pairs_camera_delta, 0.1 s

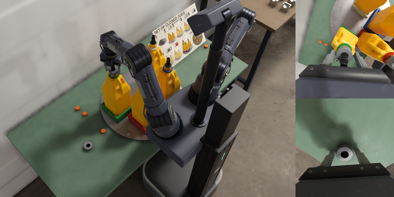R 520 -206 2137, 1 59 81, -8 -81 58, 69. L -182 -150 1645, 0 58 81, 95 27 -19, 62. Base. Camera 1620, 0 -58 -81

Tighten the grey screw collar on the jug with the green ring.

R: position x=+0 y=+0 z=+0 | L: position x=+0 y=+0 z=+0 rotation rx=-0.2 ry=-16.6 rz=-23.2
